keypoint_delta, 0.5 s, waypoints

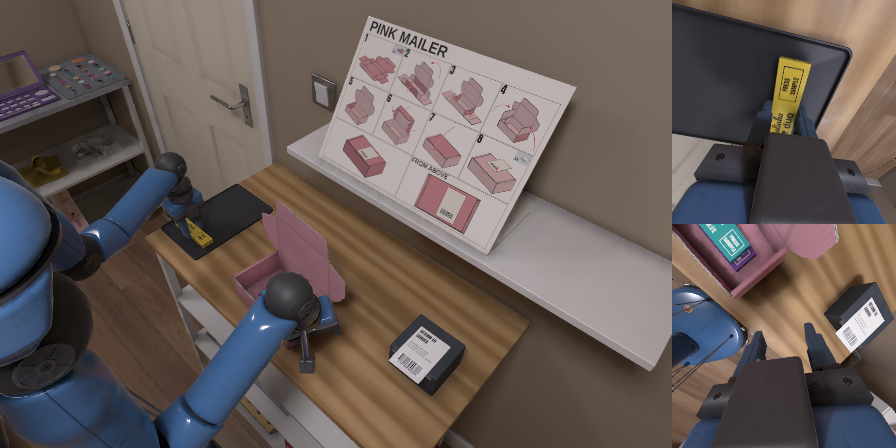R -34 801 521, 18 93 31, 94 -25 21, 56. L -407 938 950, 3 100 2, -68 4 -73, 33. Base. Camera 1808, 0 70 72, 100 0 0

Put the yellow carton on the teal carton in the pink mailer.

L501463499506499506495500493 B500500500
